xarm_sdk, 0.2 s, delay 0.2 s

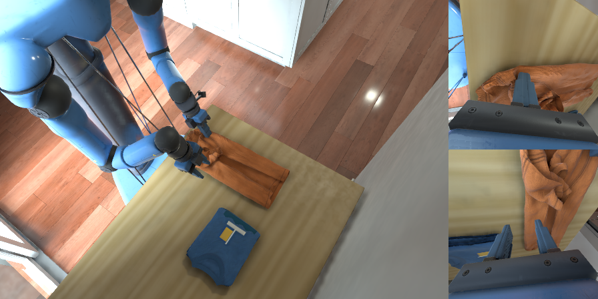R 419 -76 107, 33 16 -93, -10 99 14, 44. L 329 96 22, 44 -4 -90, 89 -6 44, 0. Base. Camera 757 -416 1135, -26 38 -89, 87 49 -5
right.set_servo_cartesian([419.4, -76.5, 107.3, 171.7, 19.7, -176.8])
right.set_gripper_position(401)
left.set_servo_cartesian([328.7, 95.9, 21.6, 153.6, 0.3, 85.8])
left.set_gripper_position(0)
base.move(0.0, 0.0, 0.0)

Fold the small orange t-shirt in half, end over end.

right.set_servo_cartesian([419.5, -76.5, 107.4, 171.7, 19.7, -176.8])
left.set_servo_cartesian([335.2, 102.7, 53.7, 151.7, 0.0, 85.8])
base.move(0.1, 0.0, 0.0)
